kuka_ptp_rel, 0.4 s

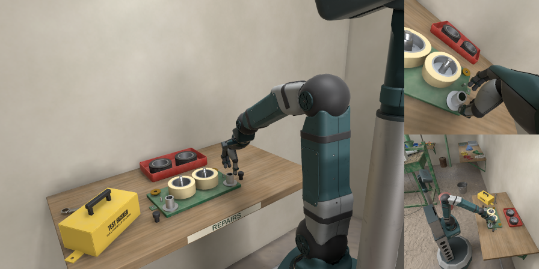R joints 35 -3 122 23 0, 447 -252 929, 0 0 -100, 82 -58 0, 49, tips 15 15 124, 23 79 125, 6 78 125. Torso joints 456. Base. Camera -68 630 1434, 55 -76 -34, -82 -56 -7

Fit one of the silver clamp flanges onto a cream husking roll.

PTP_REL {A1 -0.53, A2 1.41, A3 1.85, A4 -3.32, A5 -0.43}
GRIP(36.1)
SET_thumb({thumb_x 0.2, thumb_y 3.9, thumb_z 0.1})
SET_index({index_x 0.0, index_y -3.6, index_z 0.0})
SET_middle({middle_x 0.0, middle_y -4.5, middle_z 0.0})
